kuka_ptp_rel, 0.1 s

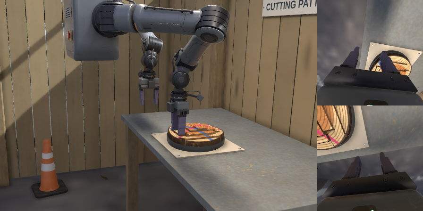R joints 90 47 -123 130 -63 -21 -10, 301 -220 132, 0 0 -100, -3 -100 0, 56. L joints 93 35 -117 131 -68 -15 91, 307 153 171, 0 0 -100, 100 -3 0, 62. Torso joints 570. Base. Camera -254 -1421 520, 36 91 -21, 93 -36 1

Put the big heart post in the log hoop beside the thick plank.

L: PTP_REL {A1 0.04, A2 0.23, A3 -0.05, A4 0.19, A5 -0.02, A6 -0.06, A7 -0.06}
